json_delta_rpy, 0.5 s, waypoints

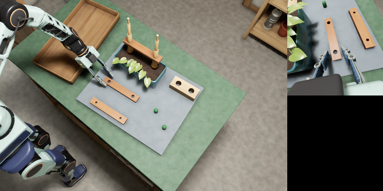R 517 -109 55, 6 -62 -78, -99 -11 1, 48. Base. Camera 181 -638 1276, 29 24 -93, 64 -76 0

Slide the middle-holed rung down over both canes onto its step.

{"arm": {"position": {"x": 2.5, "y": -14.3, "z": -12.3}, "rotation": {"roll": 0.0, "pitch": -0.2, "yaw": -0.4}}, "base": {"forward": -0.1, "left": -0.1, "turn_left": 0.0}}
